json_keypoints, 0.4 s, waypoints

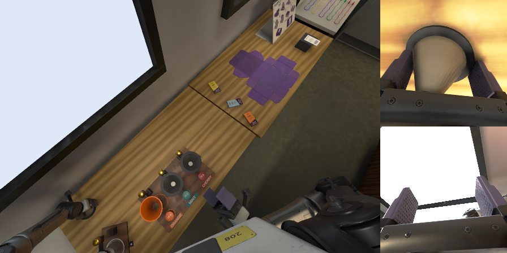R 154 -84 432, 90 40 18, 6 30 -95, 94. L 292 577 21, -3 17 -99, 19 -97 -17, 91. Base. Head -20 69. Camera 213 -19 962, 34 -12 -93, -34 -94 0
{"right": {"points": [46.2, -132.4, 410.2, 150.8, -101.3, 485.8, 157.3, -67.5, 377.4]}, "left": {"points": [295.4, 556.8, 139.5, 302.6, 523.2, 11.9, 281.3, 630.3, 30.6]}, "base": [0.0, 0.0, 0.000], "head": [-0.349, 1.200]}

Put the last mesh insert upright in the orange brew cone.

{"right": {"points": [46.0, -132.7, 410.3, 150.7, -101.5, 485.8, 157.1, -67.8, 377.5]}, "left": {"points": [295.4, 556.5, 158.8, 302.4, 524.4, 31.3, 281.6, 629.1, 49.9]}, "base": [0.0, 0.1, 0.000], "head": [-0.348, 1.200]}
